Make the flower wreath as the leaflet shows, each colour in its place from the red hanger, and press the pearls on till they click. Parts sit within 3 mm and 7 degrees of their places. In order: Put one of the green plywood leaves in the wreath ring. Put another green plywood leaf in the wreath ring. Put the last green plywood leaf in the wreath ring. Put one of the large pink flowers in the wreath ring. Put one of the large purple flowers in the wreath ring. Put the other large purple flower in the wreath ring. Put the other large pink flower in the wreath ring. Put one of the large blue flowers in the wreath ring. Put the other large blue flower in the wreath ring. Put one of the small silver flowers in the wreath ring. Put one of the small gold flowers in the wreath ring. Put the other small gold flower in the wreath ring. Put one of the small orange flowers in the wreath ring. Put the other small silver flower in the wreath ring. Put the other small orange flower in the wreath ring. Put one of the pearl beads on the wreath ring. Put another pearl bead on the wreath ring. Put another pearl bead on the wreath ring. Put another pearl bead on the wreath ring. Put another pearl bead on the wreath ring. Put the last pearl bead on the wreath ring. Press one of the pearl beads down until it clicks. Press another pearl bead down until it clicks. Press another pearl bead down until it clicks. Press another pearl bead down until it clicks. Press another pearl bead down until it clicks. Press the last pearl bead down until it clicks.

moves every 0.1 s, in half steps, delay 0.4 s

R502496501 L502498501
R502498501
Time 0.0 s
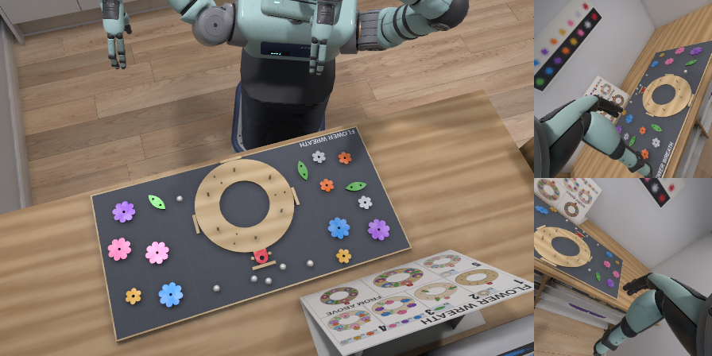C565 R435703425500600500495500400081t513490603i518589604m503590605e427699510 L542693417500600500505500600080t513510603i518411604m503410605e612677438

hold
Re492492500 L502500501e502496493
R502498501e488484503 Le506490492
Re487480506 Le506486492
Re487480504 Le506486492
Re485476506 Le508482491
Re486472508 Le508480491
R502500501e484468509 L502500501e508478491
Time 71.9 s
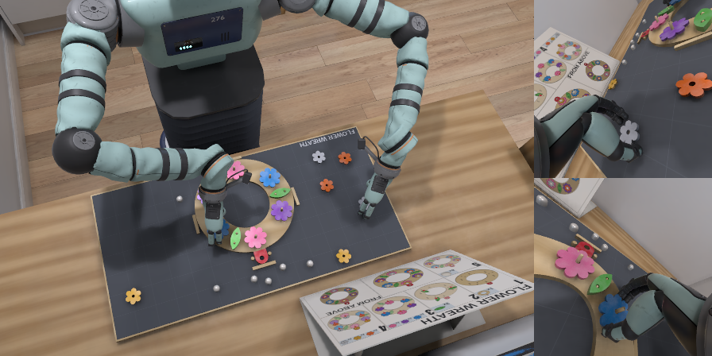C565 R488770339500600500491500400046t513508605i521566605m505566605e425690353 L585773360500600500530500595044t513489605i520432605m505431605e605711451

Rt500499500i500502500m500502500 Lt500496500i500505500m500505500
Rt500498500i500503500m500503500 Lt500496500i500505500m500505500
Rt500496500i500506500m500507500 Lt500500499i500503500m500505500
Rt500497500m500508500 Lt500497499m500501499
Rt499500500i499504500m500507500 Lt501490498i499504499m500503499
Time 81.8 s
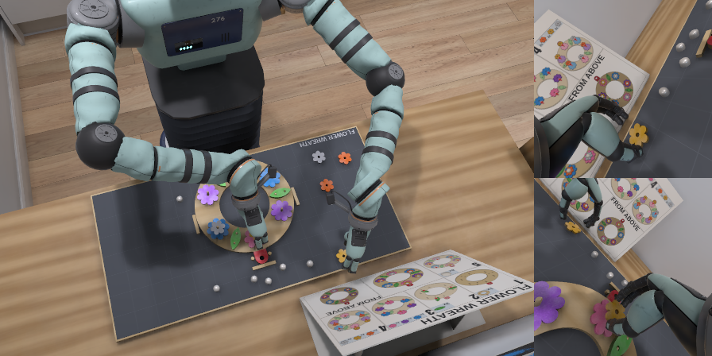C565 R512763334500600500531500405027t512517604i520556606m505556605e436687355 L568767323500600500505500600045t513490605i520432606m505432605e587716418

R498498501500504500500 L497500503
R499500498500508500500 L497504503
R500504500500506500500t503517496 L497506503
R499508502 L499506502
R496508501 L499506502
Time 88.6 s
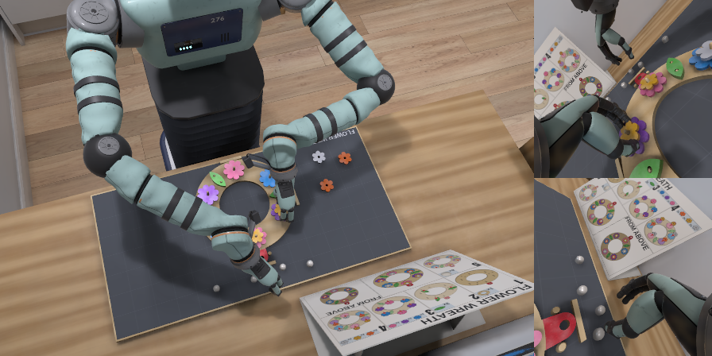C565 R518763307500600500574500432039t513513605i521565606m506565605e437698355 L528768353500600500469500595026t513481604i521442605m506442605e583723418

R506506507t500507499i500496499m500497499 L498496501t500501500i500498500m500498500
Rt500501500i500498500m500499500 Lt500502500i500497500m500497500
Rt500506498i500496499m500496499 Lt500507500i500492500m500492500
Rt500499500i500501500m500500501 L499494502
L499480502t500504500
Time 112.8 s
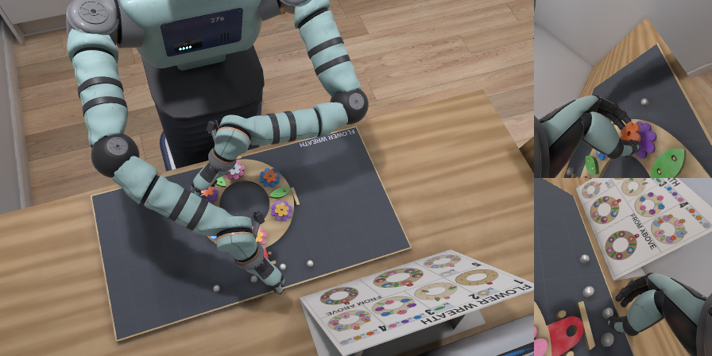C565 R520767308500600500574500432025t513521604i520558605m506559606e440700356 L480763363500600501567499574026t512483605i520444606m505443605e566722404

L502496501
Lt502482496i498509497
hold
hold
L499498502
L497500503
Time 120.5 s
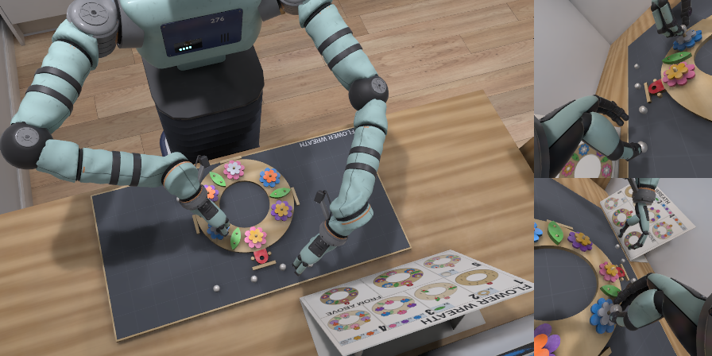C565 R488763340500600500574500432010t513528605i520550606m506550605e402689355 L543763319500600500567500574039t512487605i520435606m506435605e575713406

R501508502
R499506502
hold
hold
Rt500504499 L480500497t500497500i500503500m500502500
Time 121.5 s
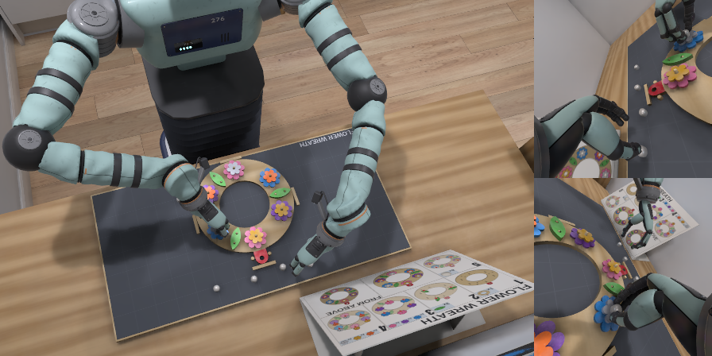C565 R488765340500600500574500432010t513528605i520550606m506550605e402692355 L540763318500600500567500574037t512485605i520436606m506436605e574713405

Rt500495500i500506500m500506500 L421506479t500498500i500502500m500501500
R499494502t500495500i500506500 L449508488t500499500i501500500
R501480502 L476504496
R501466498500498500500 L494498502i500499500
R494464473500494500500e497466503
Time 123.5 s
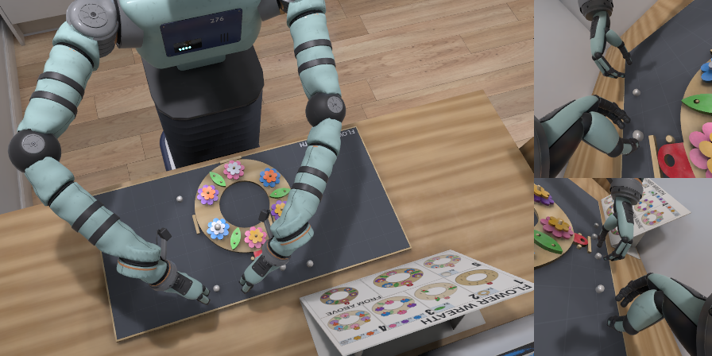C565 R476763299500600500589500454025t512520605i520559606m506558605e404694355 L511767309500600500567500574026t513480605i520441606m506442605e550713394

R501496504
R502494506 L500496506
hold
L502496506
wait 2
L501510504
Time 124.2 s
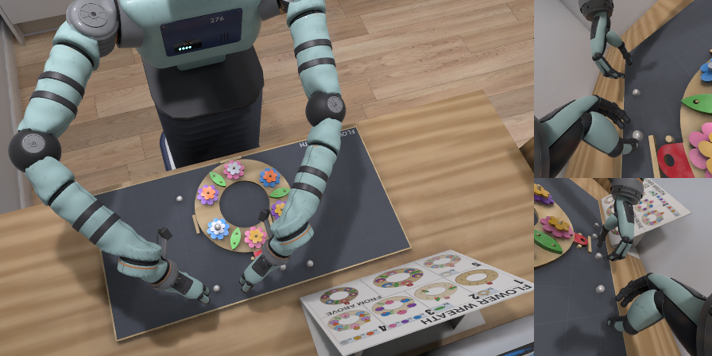C565 R477763299500600500589500454025t512520605i520559606m506558605e404694355 L511767309500600500567500574026t513480605i520441606m506442605e550714394

L501524504
L502522506
L502512506
L499504504
hold
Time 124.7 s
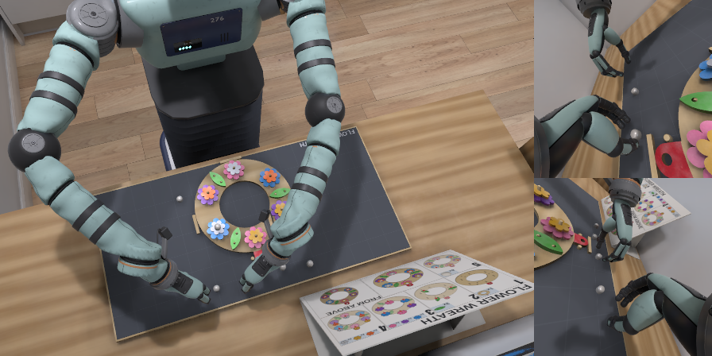C565 R477762299500600500589500454025t512520605i520559606m506558605e404694355 L511769309500600500567500574026t513480605i520441606m506442605e549714394

hold
hold
Lt500494500i500506500m500504500
hold
Li500506500m500505500
Lt500494500i500506500m500505501
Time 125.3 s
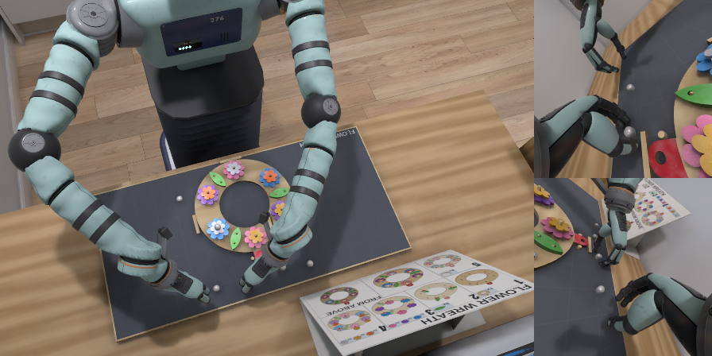C565 R477762300500600500589500454025t512520605i520559606m506558605e404694355 L511773309500600500567500574026t512480605i520441605m506442605e547716395

Lt500494500i500506500m500505501
Lt500493500i500506500m500505500
Lt500492499i500507499m500506499
Lt500497499i500501499m500506499
Lt501492498i499503499m500502499
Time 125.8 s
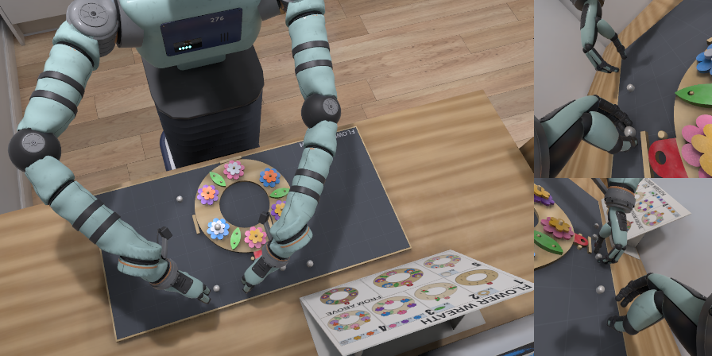C565 R477762300500600500589500454025t512520605i520559606m506558605e404694355 L511772309500600500567500574014t512476605i520449606m506448606e547716395

Lt501487496i498505498m499503498
L501488504m499502498
R501496502 L501472504t501488497
L501452510i499506498
L501434525e549472503
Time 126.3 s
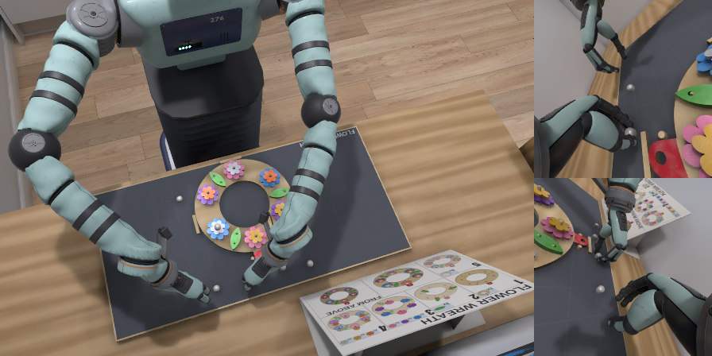C565 R477762300500600500589500454025t512520605i520559606m506558605e404694355 L511772309500600500567500574010t512475606i521452606m506452606e547716394

R508498506 L503436547
R519504509 L504456572
R533508513 L504478588
R547510518 L504496595
R549510517 L502510580
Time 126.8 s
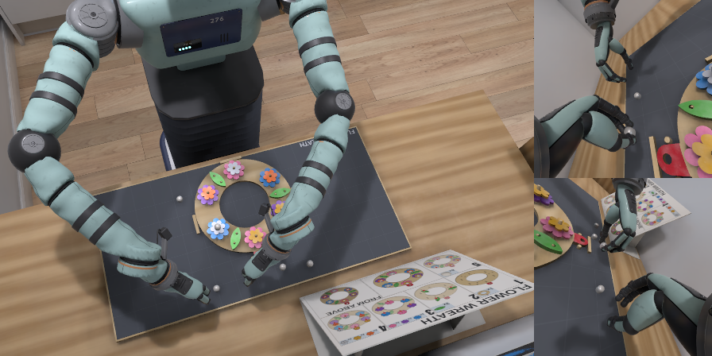C565 R477763299500600500589500454025t512520605i520559606m506558605e404694355 L511762312500600499567500574008t512473605i521452606m505451605e555712395

R537510514 L500522552
R521508509 L499522525
L498512509
L499502504
hold
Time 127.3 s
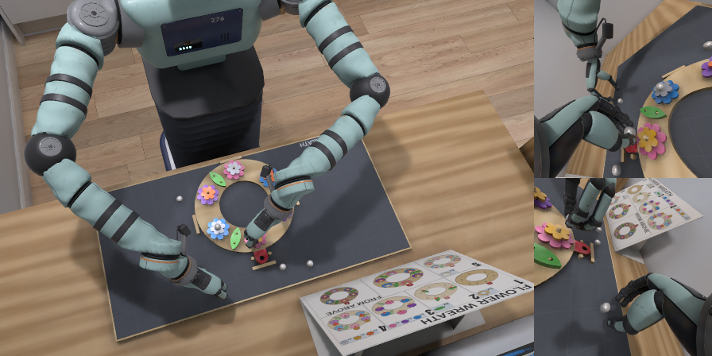C565 R486765302500600500589500454025t512520605i520559606m506558605e410695354 L512759332500600499567501574008t512473605i521452606m505451605e575711405

R499496504
R499498504
R499502504 L499500502
R499506504 L499502502
R501508502 L501504504
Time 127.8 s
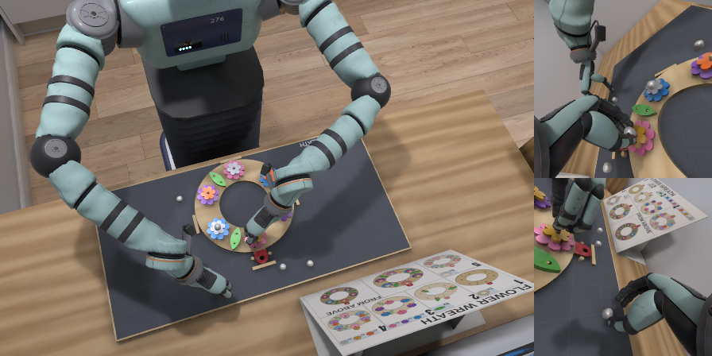C565 R489767303500600500589500454025t512520605i520559606m506558605e413696353 L512762335500600500567500574008t512473605i521452606m505451605e577712407

R501506502 L501504504
R499506502 L499504502
R499506504 L499504502i498507498
R501506504 L501506502
R501506504 L501504502
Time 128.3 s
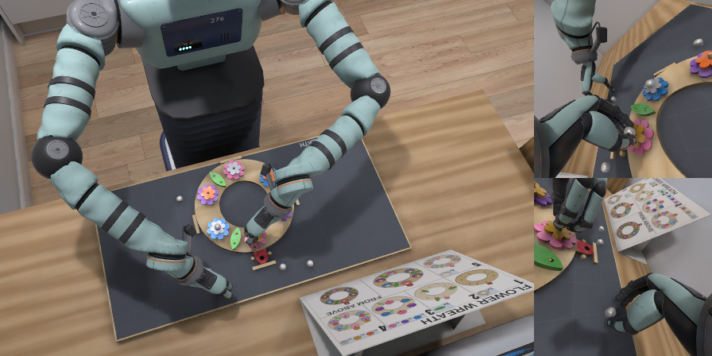C565 R489769303500600500589500454025t512520605i520559606m506558605e413697353 L512764335500600500567500574008t512473605i521452606m505451605e577713407

R501506504
R499504502
R499500502
hold
hold
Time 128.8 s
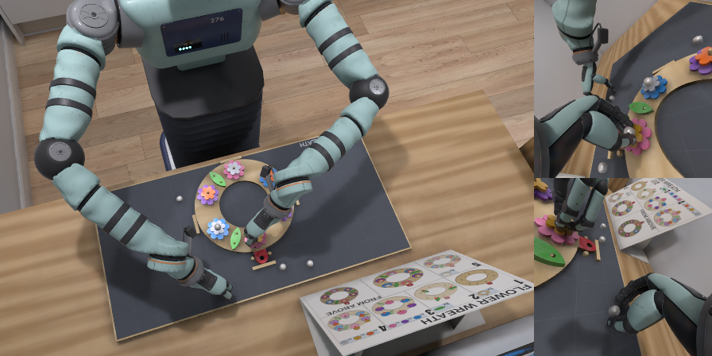C565 R489772303500600500589500454025t512520605i520559606m506558605e414699354 L512765335500600500567500574008t512472605i520451606m505451605e576714407

Rt501507500i500493500m500495500 Lt501496499i499504499m500502499
Lt500501500i500501500m500501500
Rt500507500i500493500m500495500 Li500499500m500499500
Rt500506500i500493500m500495500 Lt500502500i500499500m500498500
Rt500505500i500493500m500495500 Lt500502500i499498500m500498500
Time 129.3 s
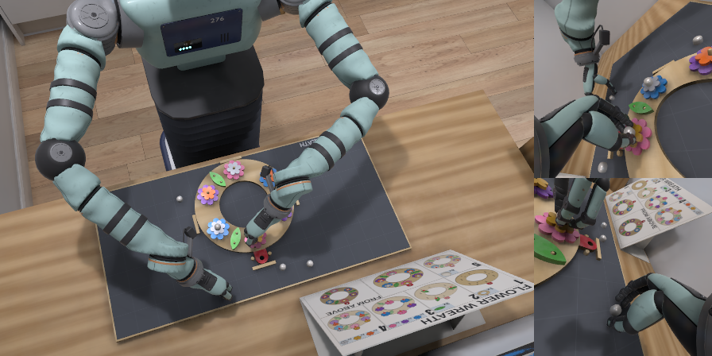C565 R489772303500600500589500454025t512521605i520559606m506558605e414700354 L512765335500600500567500574008t512472605i520451606m505451605e576714407

Rt500501500i500497499m500494500 Lt500503500i499497500m500497500
Rt500506498i499496498m499498499 Lt501507500i499491499m500491500
Rt501510497i499495498m499498498 Li500492499
Lt501503500i500495499m500496500
Rt501510497i499495499m500497499 Lt500501499
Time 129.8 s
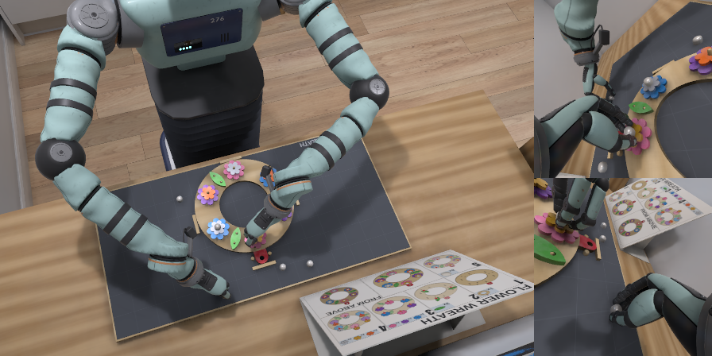C565 R489772303500600500589500454010t513528605i521550607m506551606e414700354 L512765335500600500567500574013t512474605i520449607m505449606e576714407

Rm500496499
hold
R501488504 L499490502i500501500
R501470504e501482498 L499474502
R499450513e491464498 L510464493500496500500
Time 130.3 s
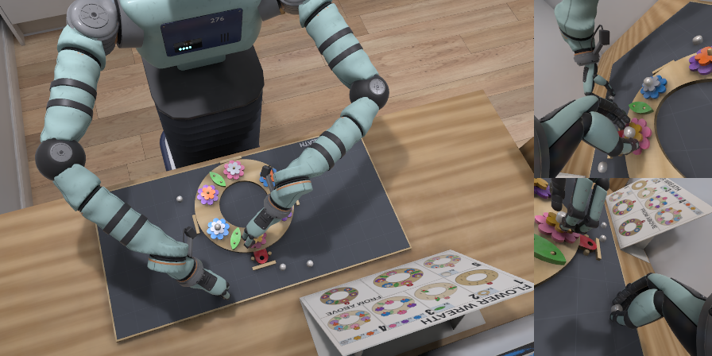C565 R489772303500600500589500454008t512529605i521549606m505551605e414700354 L512765335500600500567500574026t513480605i520441606m505441606e576714407

R496434528e479450500 L530464473500488500500
R491438550e470442504 L544472456500484500500
R488458576 L551484446500482500500
R489478593502500499500 L554504443500480500500
R487492601 L552524448499480498500
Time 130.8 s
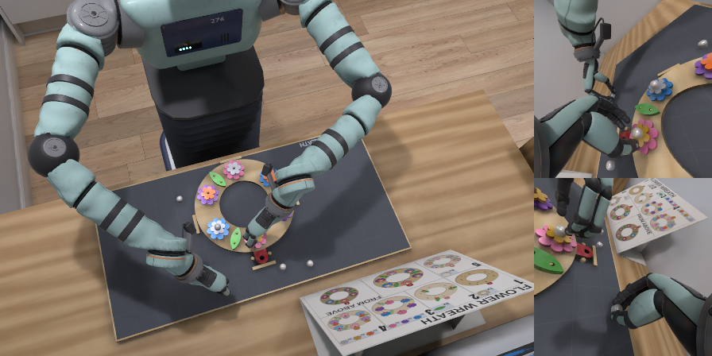C565 R489765305500600499589500454008t512529605i521549606m505551606e412695353 L514760333500600500565500576026t512480604i520442606m505441606e577712407

R487498601 L539536462498482499500
R487500601 L520540482498486499500
R488498603 L507530496498490499500
R486498604t502508498i498494498m500496498 L501512502
R487500601 L499500502
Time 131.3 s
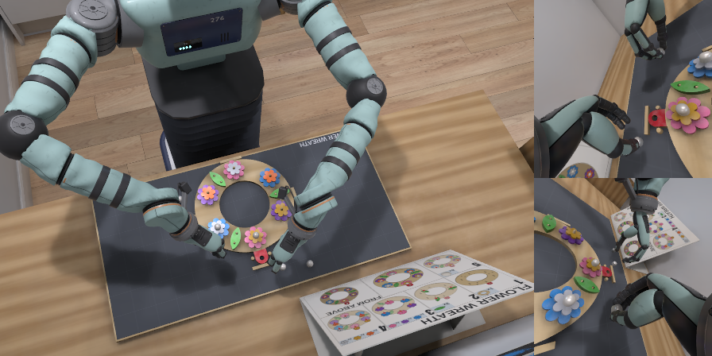C565 R486757326500600499589499454008t512529605i521549606m505551606e402681356 L528762319500600501551499586026t512480604i520442606m505441606e573710404

R487502599
R491510584
R494524554
R498524528
hold
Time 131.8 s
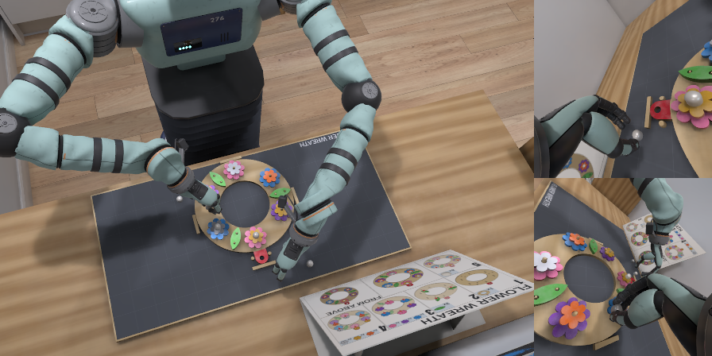C565 R482758353500600499589499454008t513529605i520549606m505550605e394683358 L529767317500600500546500589026t512480604i520442606m505441606e571713403

R499500504
hold
hold
hold
hold
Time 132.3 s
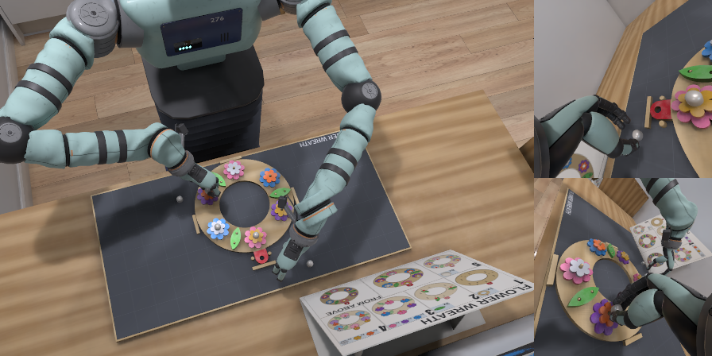C565 R481762364500600500589500454008t513529605i520549606m505550605e393689358 L529767317500600500546500589026t512480604i520442606m505441606e571713403

R498500501
hold
hold
R501496502
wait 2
R501500502t500509497 L501502502
R499502502 L499506502
R499504502 L499506502
R501504502 L499506504
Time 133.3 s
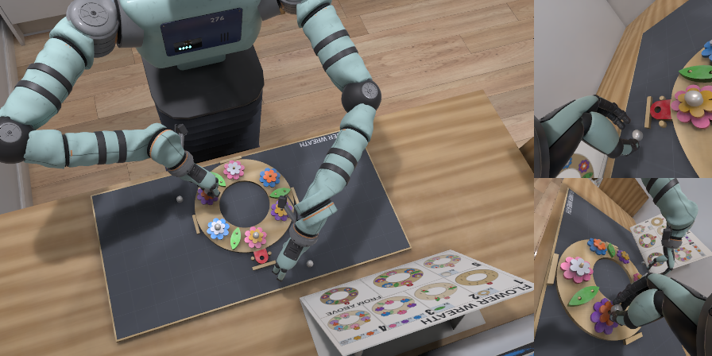C565 R481762363500600500589500454008t513529605i520549606m505550605e393689358 L529767317500600500546500589026t512480604i520442606m505441606e571713403

R501504502 L499506504
R499504502 L501506502
R499504504 L501508502
R501506502e508504498 L499508502
Re508500498 L501506502
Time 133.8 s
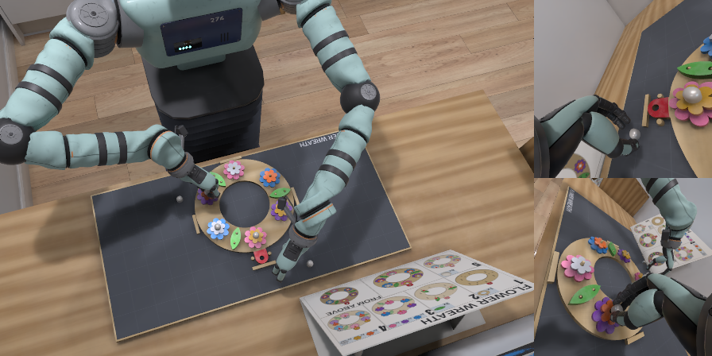C565 R480764363500600500589500454008t512529605i520549606m505550605e393691358 L529769317500600500546500589026t512480604i520442606m505441606e570714403

L501506502
hold
hold
Lm501500500
hold
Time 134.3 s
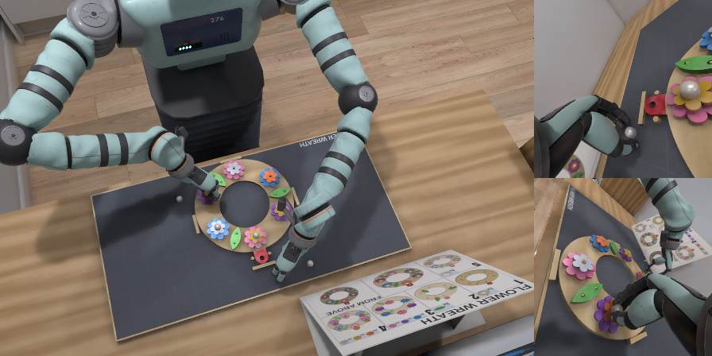C565 R480766363500600500589500454008t512529605i520549606m505550605e394691358 L529772317500600500546500589026t512480604i520442606m505441606e570716403

hold
hold
Lm500500499
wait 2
Rt501505499i500497499m500498499 Lt500496501i500506500m500504501
Rt501500500i500499500m500499500 Lt500496500
Rt500499500i500501500m500501500 Lt500495500i500506500m500504500
Rt500499500i499502500m500502500 Lt500494500i500506500m500506500
Rt500498500i499503500m500503500 Li500506500m500506500
Rt500498500i500503500m500503500 Lt500495500i500507500m500505500
Rt500493499i500510499m500508500 Lt500499499i500502499m500506499
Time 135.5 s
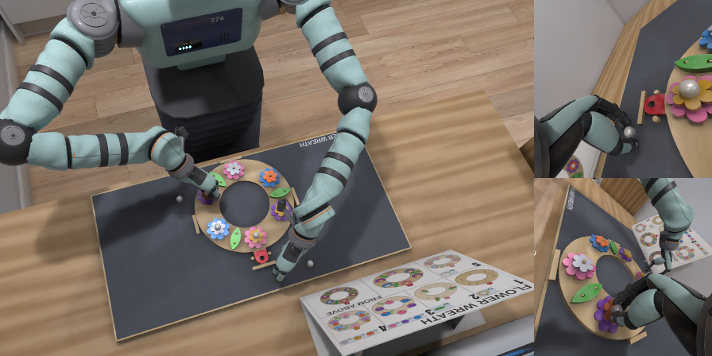C565 R480766363500600500589500454009t512528605i521549606m505550605e394691358 L529773317500600500546500589021t512479605i520446606m506444606e569716403

Ri500508499m500506500 Lt500496499i500504499m500502499
Ri500505499m500503500 Lt501491498i499505498m499502499
Rt500499500i500501500 Lt501490497
R499488504 L499490502i499506498m500503498
R499472502 L499474502t501492498m500504498
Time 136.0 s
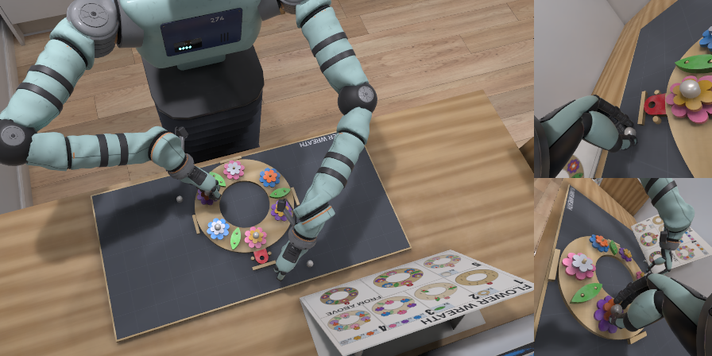C565 R480766363500600500589500454018t512524605i520554606m505555605e394691358 L529772317500600500546500589011t512475605i520451607m506451606e569716403

R483462499500494500500 L501452510
R451464495500482500500 L501434525
R427482494500476500500 L499436546e543464519
R418510490500474500500 L497456571e553472533
R435530491500476500500 L498478588
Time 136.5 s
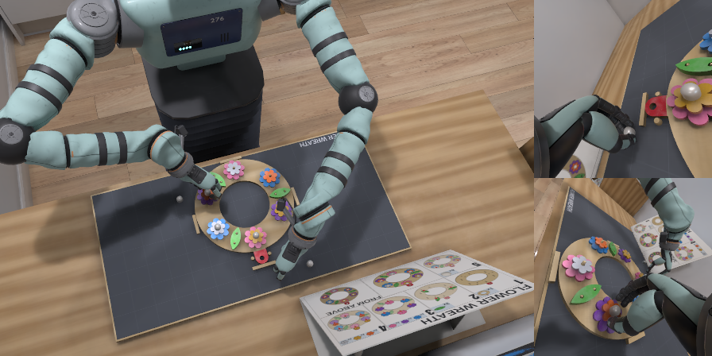C565 R480764364500600500589500454026t512520604i520559605m505558605e393689358 L529771317500600500546500589008t513473604i521452606m505451605e570715403

R465540495500480500500 L500492594
R489534499501488502500 L502498593
R501516502 L500502594
L500512579
L498524552
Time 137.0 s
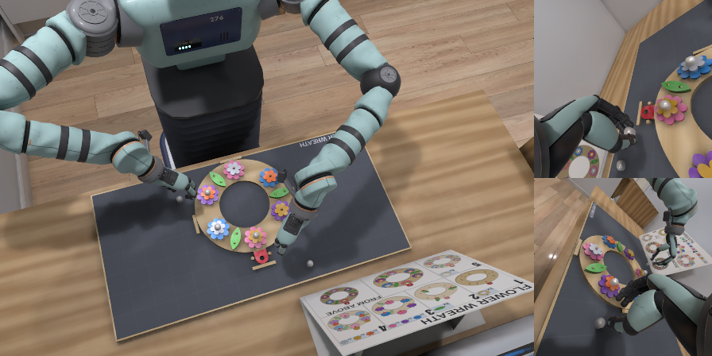C565 R464761361501600500596499471026t512520604i520559605m505558605e377681367 L529758329501600499546501589008t512473605i521452606m505451605e583708411

L498522528
R498498501 L499510511
hold
hold
hold
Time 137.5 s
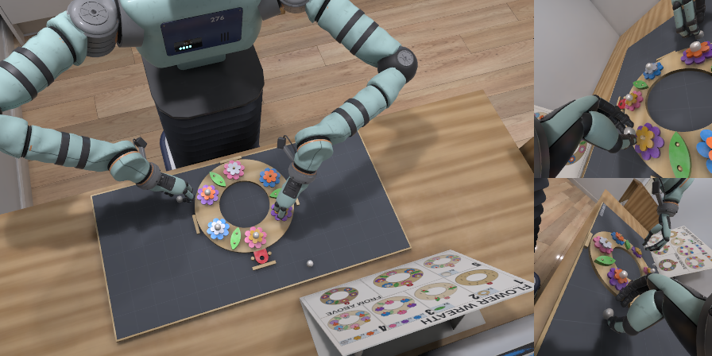C565 R462767361500600500598500478026t512520604i520559605m505558605e378683366 L529761352500600499546501589008t512473605i521452606m505451605e593709423

R501498502 L499498502
R501502502 L498500501
R501506502 L498502501
R501508502 L499504502
R501508504 L499506502
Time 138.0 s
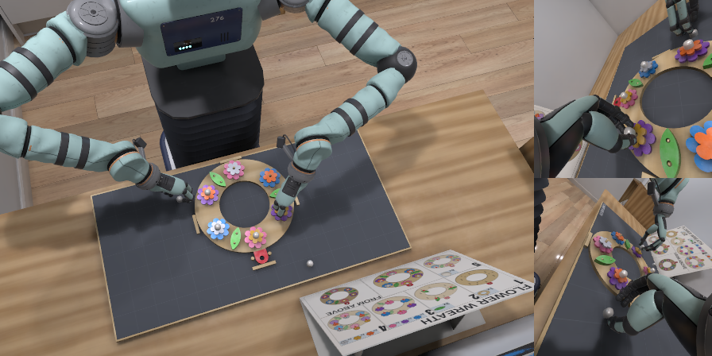C565 R462767361500600500598500478026t512520604i520559605m505558605e378683367 L528762353500600500546500589008t512473605i521452606m505451605e593710424

R501508504 L501506502
R501508502 L501504502
R499508502 L499504502
R499506502 L499504502
R501506502
